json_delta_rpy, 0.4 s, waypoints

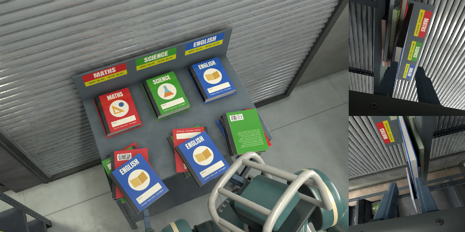R 277 -92 929, 75 66 -5, -4 -3 -100, 30. L 252 270 954, 98 -17 -4, 4 -2 100, 30. Base. Camera -15 287 2302, 41 -18 -90, -37 -93 2

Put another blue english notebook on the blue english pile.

{"right": {"position": {"x": 29.3, "y": 25.0, "z": -16.0}, "rotation": {"roll": 1.6, "pitch": -2.2, "yaw": 0.0}, "grip": 0.00}, "left": {"position": {"x": 36.4, "y": -5.9, "z": -18.0}, "rotation": {"roll": -1.0, "pitch": -2.6, "yaw": 2.5}, "grip": 0.00}, "base": {"forward": 0.1, "left": 0.0, "turn_left": 0.0}}
